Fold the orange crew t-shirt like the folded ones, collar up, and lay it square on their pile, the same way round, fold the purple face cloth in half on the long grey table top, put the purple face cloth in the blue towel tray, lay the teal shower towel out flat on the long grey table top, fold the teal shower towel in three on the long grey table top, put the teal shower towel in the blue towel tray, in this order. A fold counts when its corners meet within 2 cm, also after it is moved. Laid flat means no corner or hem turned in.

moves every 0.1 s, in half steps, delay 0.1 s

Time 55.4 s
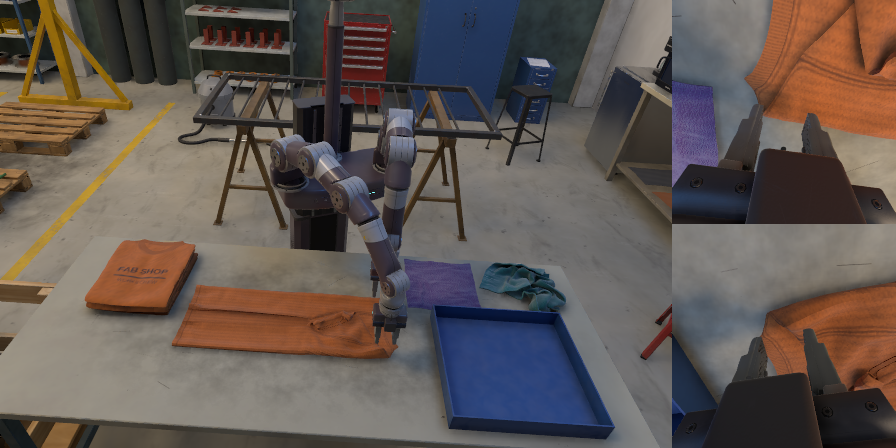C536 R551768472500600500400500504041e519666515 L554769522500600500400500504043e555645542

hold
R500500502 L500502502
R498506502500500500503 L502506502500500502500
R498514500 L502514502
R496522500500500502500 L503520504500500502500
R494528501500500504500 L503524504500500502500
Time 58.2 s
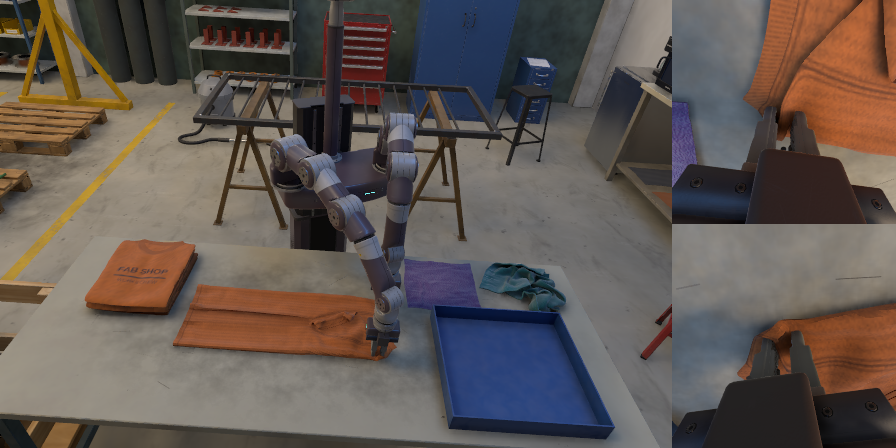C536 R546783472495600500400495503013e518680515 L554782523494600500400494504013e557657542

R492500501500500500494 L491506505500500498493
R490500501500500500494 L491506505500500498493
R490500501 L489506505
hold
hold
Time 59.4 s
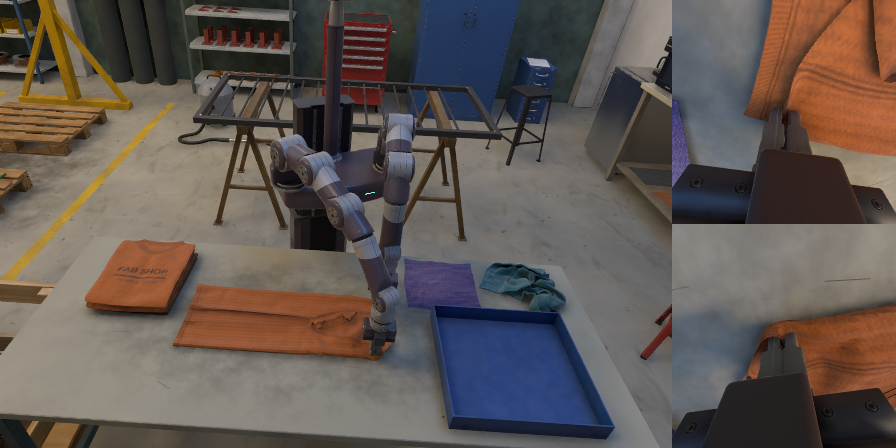C536 R544783472495600500400495504005e517678514 L552781523495600500400495504006e555657541

R473472503499500496500 L469476504500500498500
R463460504499502494495 L457460503500500496500
R451448504501502494500 L447446502499500496500
R445442503501500494500 L443442503499500496500
R443438503499500492500 L441440503
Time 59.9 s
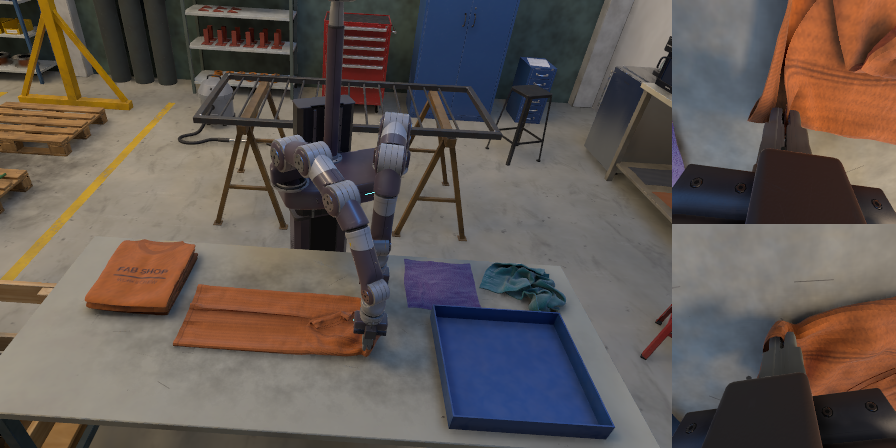C536 R535773472500600500400500504002e510660512 L541772524498600499400498504006e544646542

R443438503499500492500 L439440503
R443438505499500494500 L439440505502500498500
R443438505497500494500 L441440505
R441438505497500492500 L441440503
R441438503497500492500 L441440503500500500500
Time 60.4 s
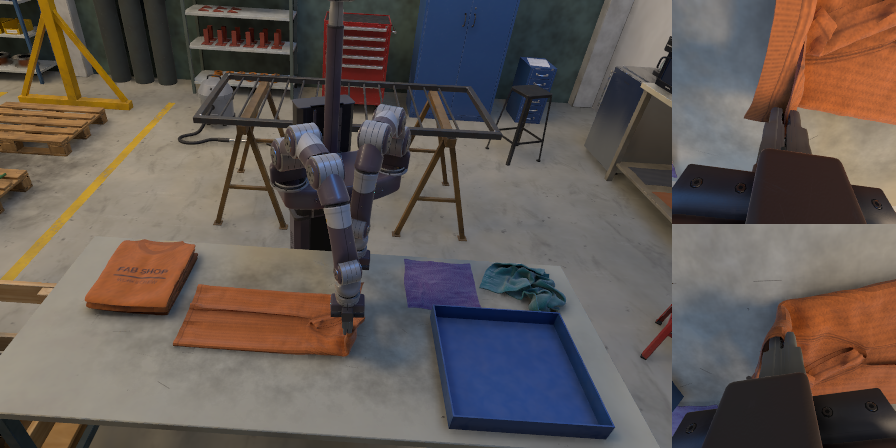C536 R521758473506600497400507504002e501644512 L527757524500600500400500504006e535635548

R441438503497500492500 L441440505
R443438503497500492500 L441440503
R443438505497500494500 L441440503
R443438505497500494500 L441440503
R441438505497500492500 L443440505
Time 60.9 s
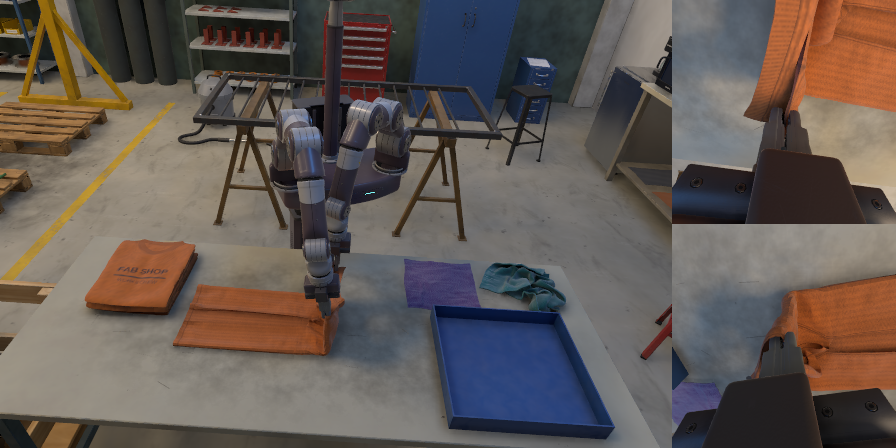C536 R503740474515599494401515504002e484626519 L509740525500600500400500504006e527623558

R441438503497500492500 L441442505
R441438503497498494500 L439442503
R441438503497498494500 L441442505
R441438505499500494500 L441440505
R443438503499500494500 L441442505
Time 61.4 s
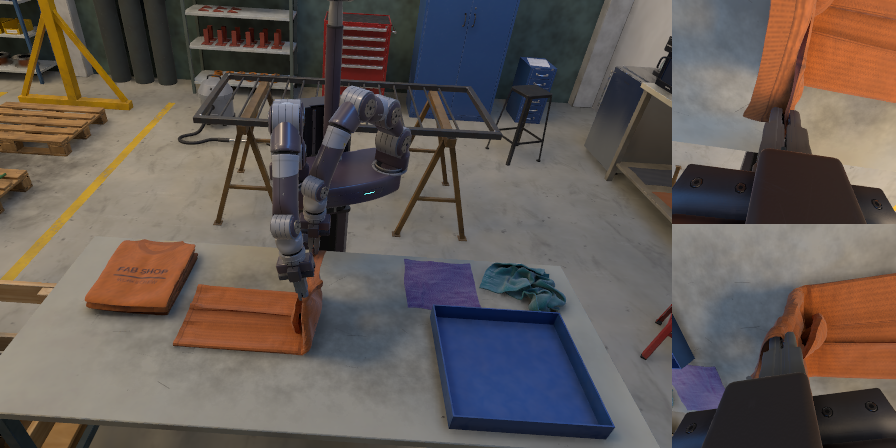C536 R487724475522597491403523503002e472615527 L492724525500600500400500504006e522617565

R447444504499500494500 L447448504
R453452502497500494500 L455454503
R468464502 L469466502
R484478502 L481480504
R494488501
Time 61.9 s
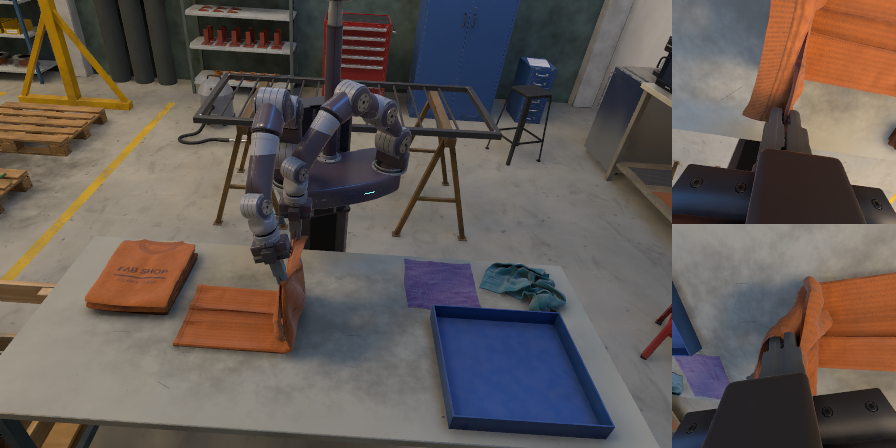C536 R475713475527596489404527502002e466610532 L480712526500600500400500504006e519616568

L500498502
hold
hold
hold
R502498502500500498500 L501498504
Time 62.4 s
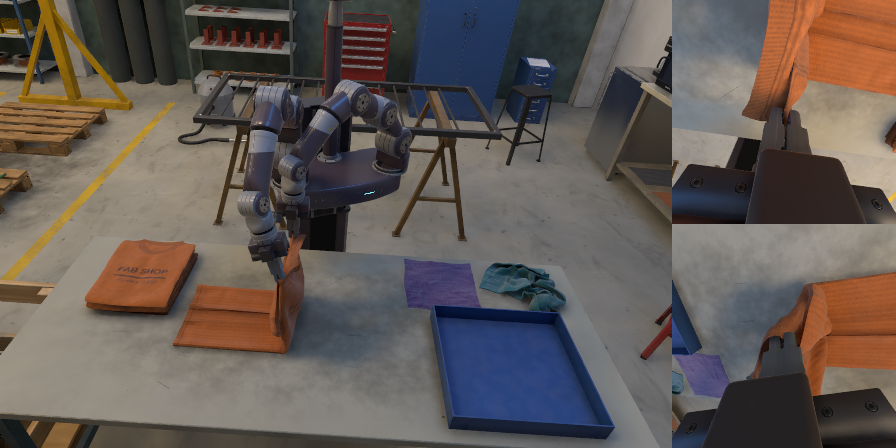C536 R474712475527596489404527502002e466610533 L479711525500600500400500504006e519616568

L503498504
L503498506
hold
hold
hold
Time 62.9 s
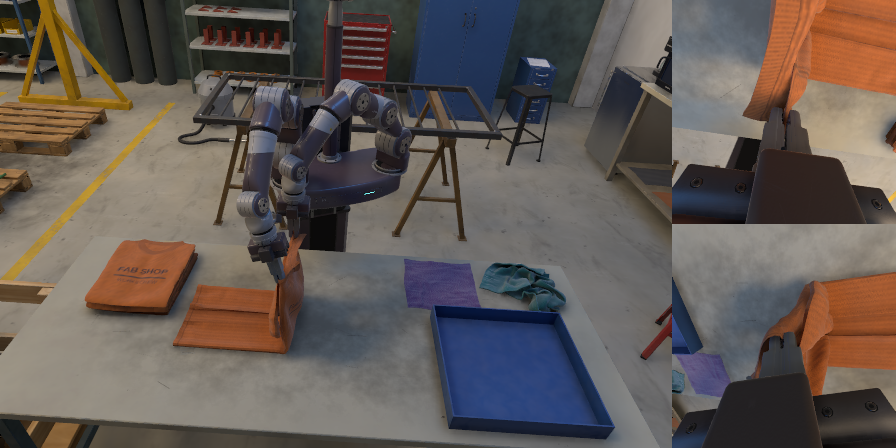C536 R474712475527596489404528502002e466610532 L480711526500600500400500504006e519615568

hold
hold
hold
hold
hold
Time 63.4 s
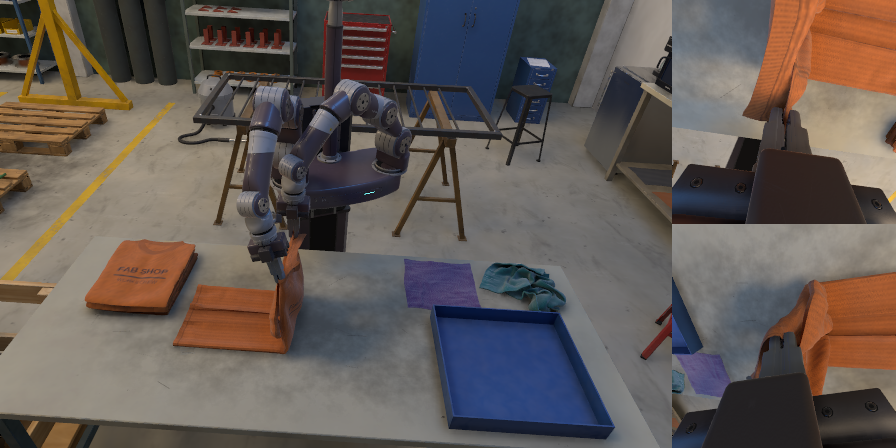C536 R474712475527596489404528502002e466610532 L480711526500600500400500504006e519615568

hold
hold
hold
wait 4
R504498502 L504498502
R506498503 L506498503 B499499500
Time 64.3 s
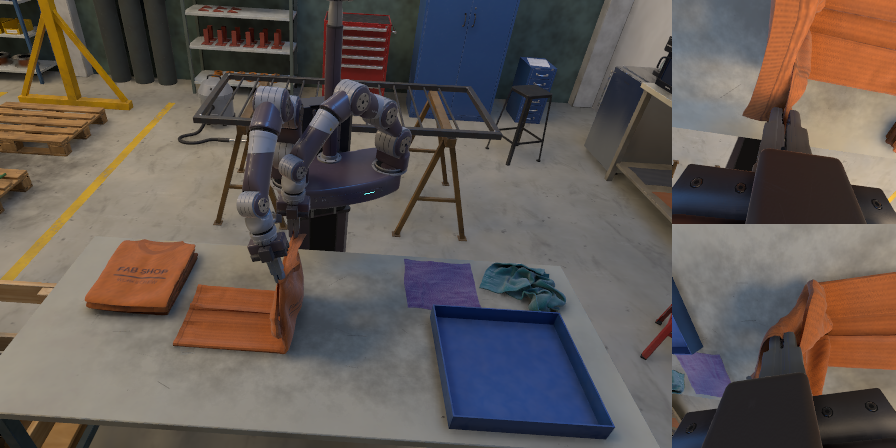C536 R474712475527596489404528502002e466610532 L480711526500600500400500504006e519615568

R506496503 L508498503 B499497500
R506496503 L508498503 B499496500
R508498503 L506498503 B499496500
R512498503 L510498501 B498496500
R514496504 L514498502 B497495500
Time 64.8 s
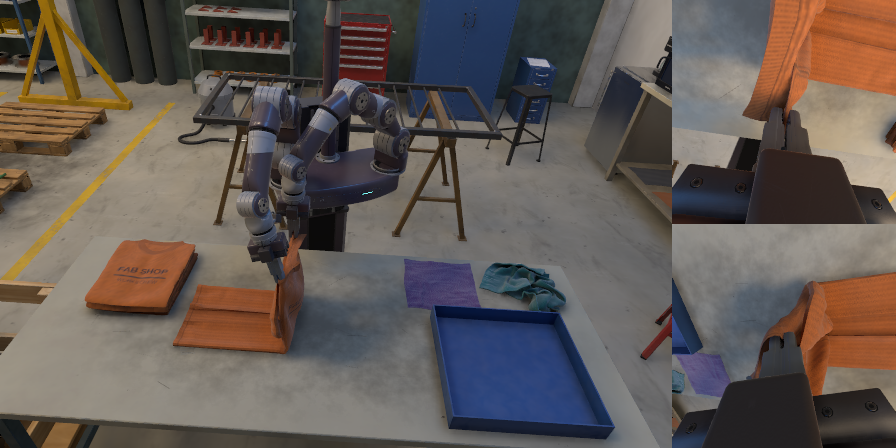C536 R474712475527596489404528502002e465610532 L479711526500600500400500504006e519615568

R514496504 L516498504 B497494500
R514498504 L514498504 B498494500
R516498502 L514498502 B497493500
R520498500 L518498500 B497492500
R520498502 L520498502 B496492500
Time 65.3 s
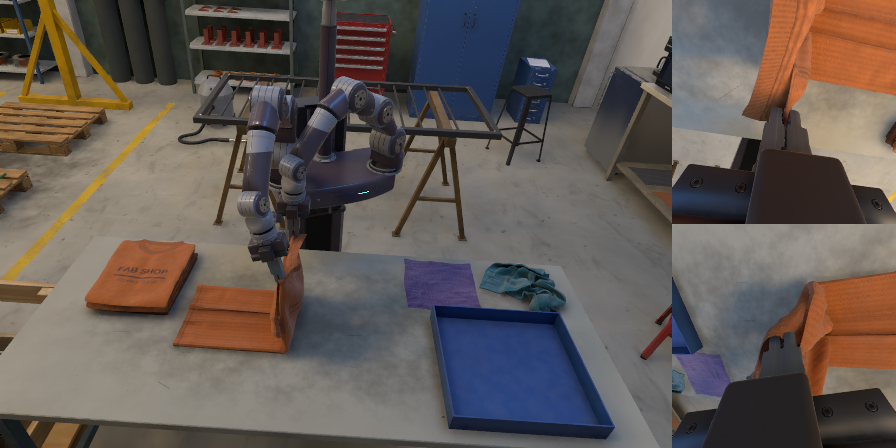C536 R474712475527596489404528502002e463610533 L480711526500600500400500504006e517614568

R520498502 L522498505 B496491500
R522496503 L524498505 B496490500
R522496503 L522498503 B496490500
R524498501 L522498499 B495490500
R526498501 L526498501 B495489500
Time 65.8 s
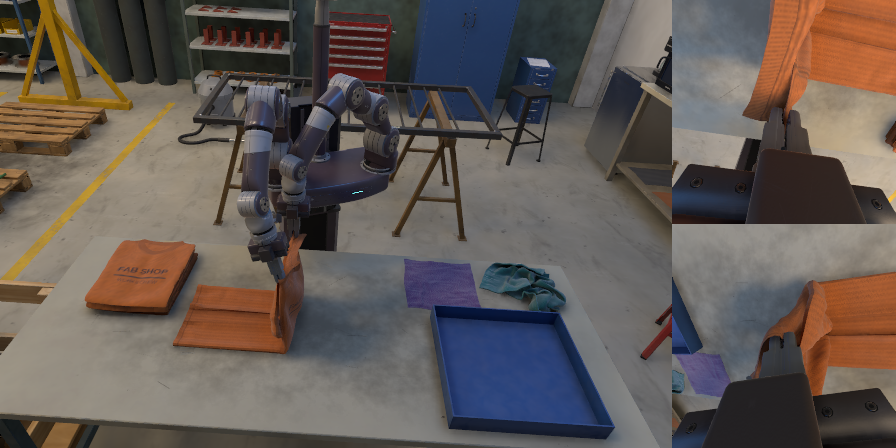C536 R474712475527596489404528502002e460609533 L480711526500600500400500504006e514611569

R528498503 L528498503 B495488500
R528498503 L528498501 B495487500
R528496501 L528498501 B495487501
R528496499 L528498501 B495487501
R530498502 L532498502 B494487500
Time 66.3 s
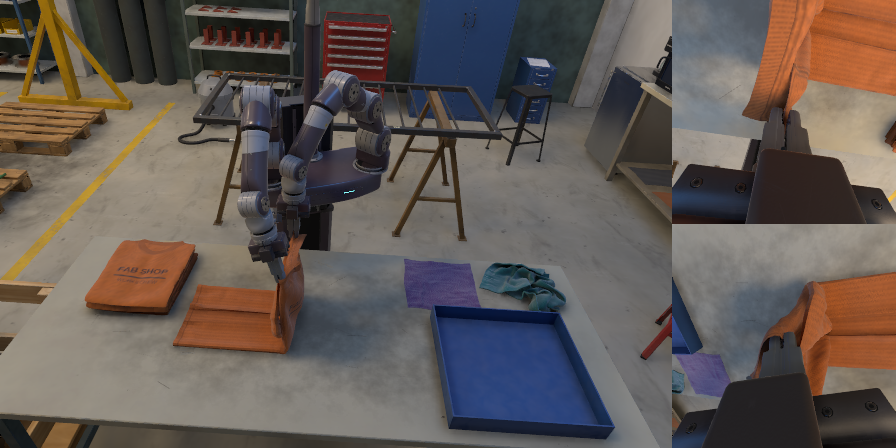C536 R474712475527596489404527502002e457609533 L480711526500600500400500504006e511610569

R534498502 L532498502 B494486500
R532496504 L532498504 B494486500
R532496502 L532498502 B494485500
R532498502 L532498502 B493485500
R532498502 L532498502 B493485500
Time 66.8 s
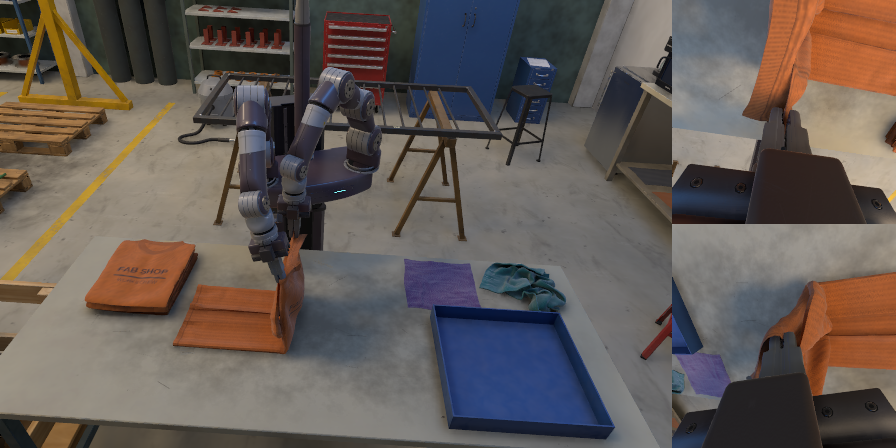C536 R474712475527596489404527502002e452610532 L480711526500600500400500504006e507608570

R534498502 L534498502 B494485500
R536496502 L536498502 B494484500
R536498500 L536498500 B493484500
R534498500 L534498500 B493484500
R536496502 L534498502 B493484500
